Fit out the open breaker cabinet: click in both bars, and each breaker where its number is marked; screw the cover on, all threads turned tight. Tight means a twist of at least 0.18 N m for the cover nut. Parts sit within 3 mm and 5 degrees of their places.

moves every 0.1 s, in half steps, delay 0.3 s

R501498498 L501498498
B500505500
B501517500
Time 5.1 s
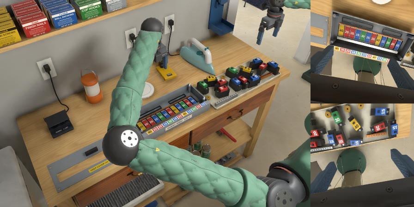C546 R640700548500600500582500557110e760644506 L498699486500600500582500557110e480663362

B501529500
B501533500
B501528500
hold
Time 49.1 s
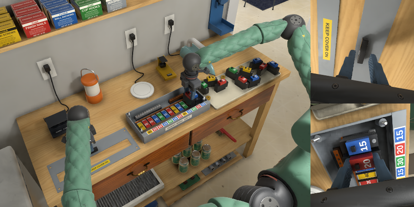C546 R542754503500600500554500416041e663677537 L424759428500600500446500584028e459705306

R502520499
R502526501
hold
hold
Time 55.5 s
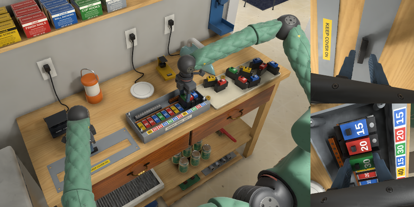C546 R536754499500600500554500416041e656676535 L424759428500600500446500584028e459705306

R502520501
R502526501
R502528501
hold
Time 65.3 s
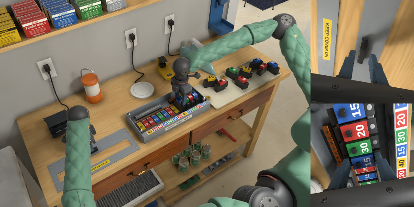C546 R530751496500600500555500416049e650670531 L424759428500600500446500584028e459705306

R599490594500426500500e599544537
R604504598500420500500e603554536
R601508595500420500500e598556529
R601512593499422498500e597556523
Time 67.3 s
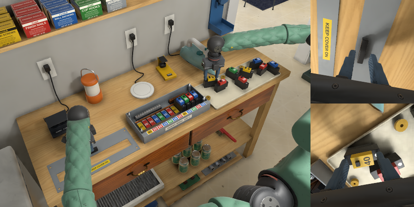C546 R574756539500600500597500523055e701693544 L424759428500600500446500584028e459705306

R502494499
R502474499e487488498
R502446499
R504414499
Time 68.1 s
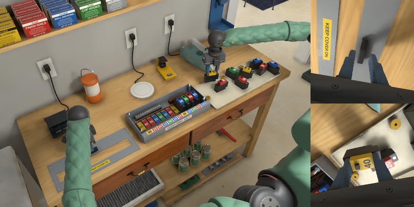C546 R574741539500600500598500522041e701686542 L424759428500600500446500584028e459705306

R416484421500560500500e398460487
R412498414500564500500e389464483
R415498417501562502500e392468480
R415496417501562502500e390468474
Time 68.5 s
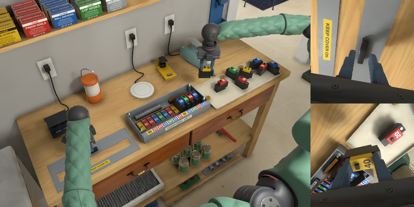C546 R559732525501600500599499487041e686675539 L424759428500600500446500584028e459705306

R412494414501564502500e383466466
R410496414501564502500e384468461
R413502417500562500500e387474458
R432522433498550501500e404490466
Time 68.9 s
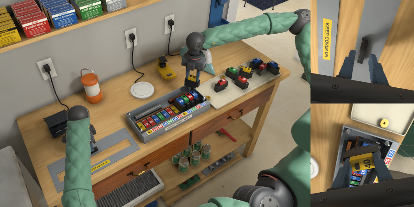C546 R540732507500600500583500444041e665666533 L424759428500600500446500584028e459705306

R452546450501538502500
R479566477501520502500
R496578493
R504568501
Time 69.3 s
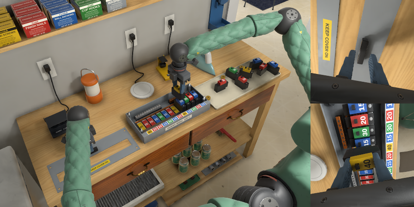C546 R524737493501600500557500418041e646662525 L424759428500600500446500584028e459705306

R504550499e477528507
R501524498
hold
hold
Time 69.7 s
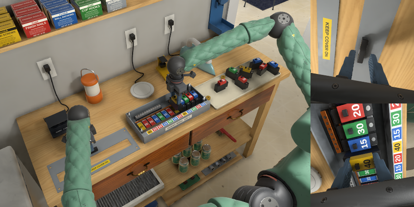C546 R524752492500600500554500416041e643668527 L424759428500600500446500584028e459705306

R504496501
hold
hold
R504500499
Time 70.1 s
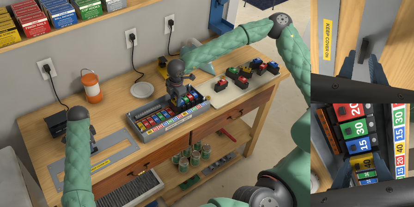C546 R523753491500600500554500416041e642668527 L424759428500600500446500584028e459705306

R504504499
R504510501
R504516501
R504520501
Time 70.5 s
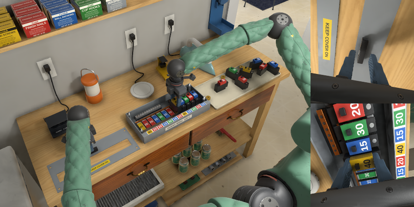C546 R524754492500600500554500416041e642668527 L424759428500600500446500584028e459705306

R502518499
R502520501
R502526501
hold
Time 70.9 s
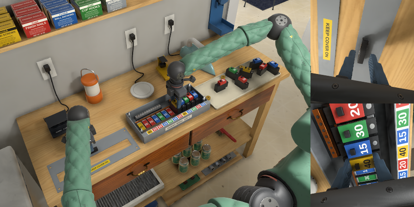C546 R524756491500600500554500416041e642670528 L424759428500600500446500584028e459705306

R502528501
hold
hold
R502512501
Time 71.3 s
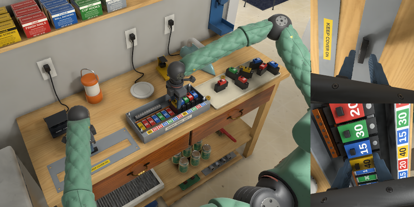C546 R524756492500600500554500416041e642670528 L424759428500600500446500584028e459705306

R502502501500500500510
R502498501500500500508
hold
hold
R504494499
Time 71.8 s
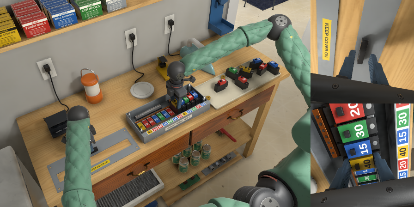C546 R524756492500600500554499416050e642670528 L424759428500600500446500584028e459705306

R504474499
R509450502500496500507e500484494
R539436518500478500500
R572440539500456500500
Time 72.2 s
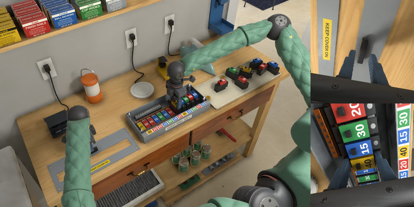C546 R524755492500600500554500416049e642670528 L424759428500600500446500584028e459705306

R602464561501436502500
R617486571500424500500e609542545
R620502573499420498500e612546540
R619506571499418498500e615550535
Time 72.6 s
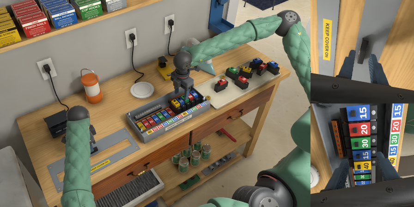C546 R537744500500600500577500436056e659669533 L424759428500600500446500584028e459705306

R619506569500420500500e615554528
R621508568500420500500e617556521
R621510570500420500500e617556513
R614512568499424498500e604554507
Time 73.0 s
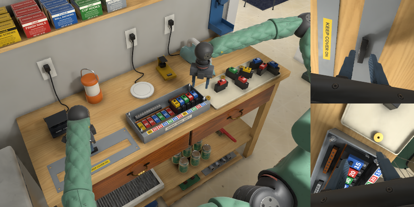C546 R562745515500600500599500490056e686678540 L424759428500600500446500584028e459705306

R589510553501440498500e578542502
R566506539501456498500e552528499
R532502517500478500500e521516500
Re501508502
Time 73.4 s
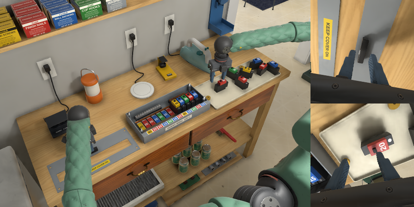C546 R585747529500600500591500542056e711689541 L424759428500600500446500584028e459705306

hold
R502496499
R504500499
R501518498
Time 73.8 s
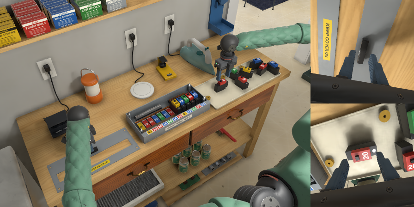C546 R589748532500600500586500551056e716690541 L424759428500600500446500584028e459705306

R499534498
R499538498
R501532498500500500476
R504518499
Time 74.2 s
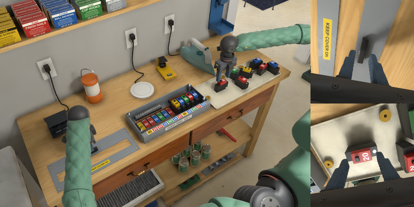C546 R588752531500600500586500551056e715692541 L424759428500600500446500584028e459705306

R504504499
hold
R502494499
R502474499
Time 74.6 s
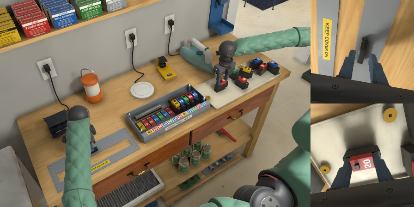C546 R588756531500600500586500551041e715694542 L424759428500600500446500584028e459705306

R502446499e491478497
R504416499e491466492
R498398494500502500500e485458490
R471406479500518500500
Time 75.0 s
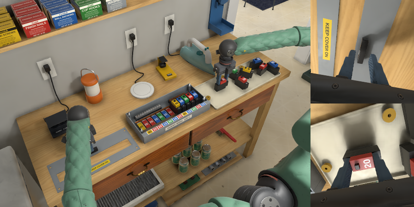C546 R588751531500600500586500551041e715692541 L424759428500600500446500584028e459705306

R441430463502538499500
R414462448502554499500e398452499
R401486440500560500500e386456496
R397496435498564501500e379460492
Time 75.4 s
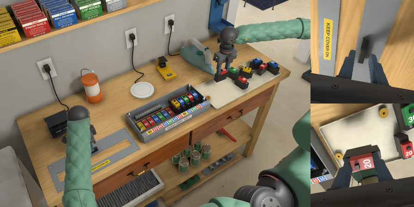C546 R582733527500600500592500538041e708681539 L424759428500600500446500584028e459705306

R400496436501566502500e379462486
R399496434501568502500e375462479
R396498433501568502500e373464473
R397498435501566502500e375466466
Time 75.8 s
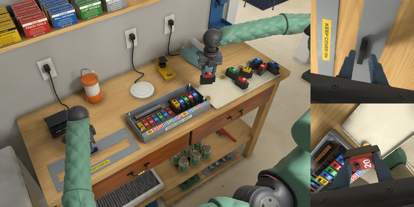C546 R560732514501600500600499493041e685671537 L424759428500600500446500584028e459705306

R398496437501564502500e376470462
R400496436501566502500e378474455
R401500435501566502500e379480451
R420522449501552502500e396496460
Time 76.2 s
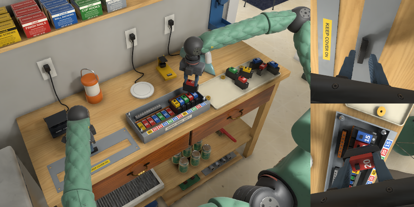C546 R537732500501600500584499446041e660662529 L424759428500600500446500584028e459705306

R440546461501538502500e415512475
R471568481499520502500e440530495
R493578496498508501500
R504568501
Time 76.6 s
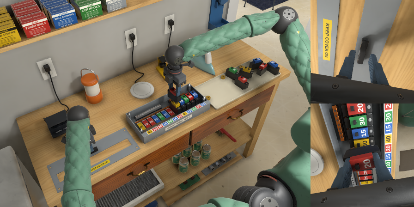C546 R519737488501600500557500418041e640659521 L424759428500600500446500584028e459705306

R506550500
R503524497
R501504498
hold
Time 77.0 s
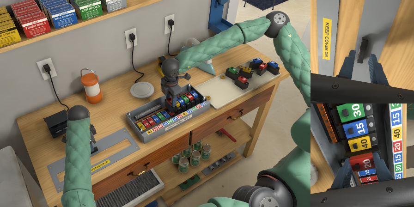C546 R518752488501600499554499416041e636665523 L424759428500600500446500584028e459705306

hold
R505498503
R504502501
R504510499
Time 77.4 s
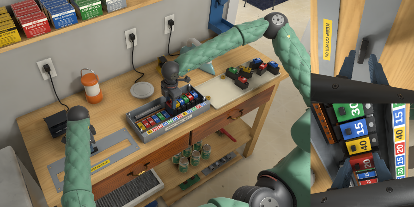C546 R517753488500600499554499416041e636665523 L424759428500600500446500584028e459705306

R502516499
R502518499
R502518499
R504522501
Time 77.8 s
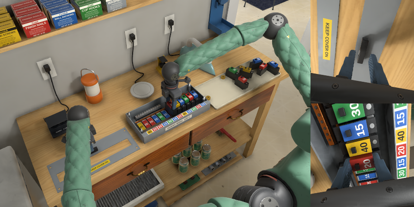C546 R518756488501600499554499416041e635666523 L424759428500600500446500584028e459705306

R504526501e481516499
R502528501500500500500
hold
hold
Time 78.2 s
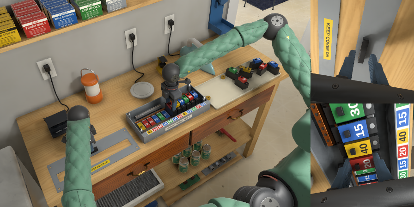C546 R518756488500600500554500416041e635667523 L424759428500600500446500584028e459705306

R502512501
R502500501500500500510
R504498501500500500508
hold
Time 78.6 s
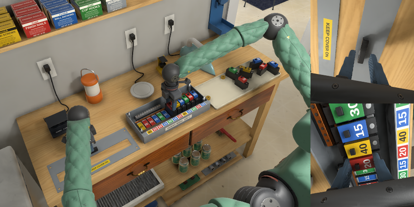C546 R518756488500600500554500416041e635666523 L424759428500600500446500584028e459705306

hold
R504494501
R504472501
R507448502500498500507
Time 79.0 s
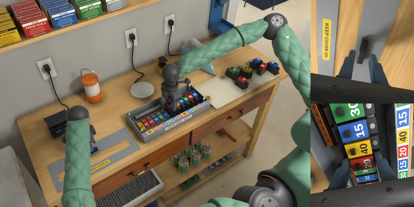C546 R518756488500600500554500416049e635666523 L424759428500600500446500584028e459705306

R533436519500490500500
R564440541500482500500e563492521
R593464560500474500500e585504533
R609486572500468500500e598520542
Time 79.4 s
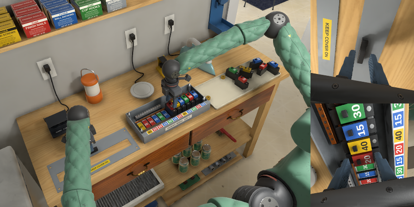C546 R520748490500600500557500418049e640663524 L424759428500600500446500584028e459705306

R612498575500466500500e605530544
R613500577500466500500e608534539
R611500571500466500500e605534531
R611500571500468500500e606538525
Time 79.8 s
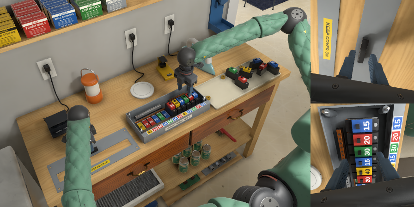C546 R541743504500600500573500432056e664665532 L424759428500600500446500584028e459705306

R612498573501468498500e604538519
R612498575501466498500e605540515
R612498573500466500500e603544511
R613500577500466500500e604544505
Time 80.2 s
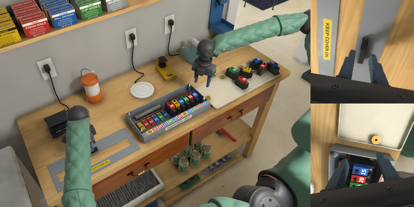C546 R565744520500600500588500452056e690672537 L424759428500600500446500584028e459705306

R612502575499468498500e598542498
R610502574500468500500e592542493
R612504573502466499500e593546491
R612504573502466499500e588546486
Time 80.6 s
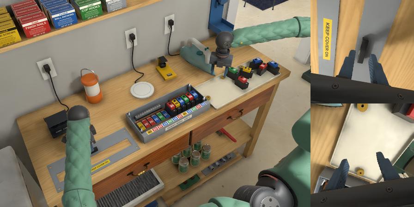C546 R588744536500600500597500475056e715680537 L424759428500600500446500584028e459705306

R612506575499466498500e585546483
R612504575499466498500e580544480
R610504574500468500500e573542478
R612506575502468499500e570542475
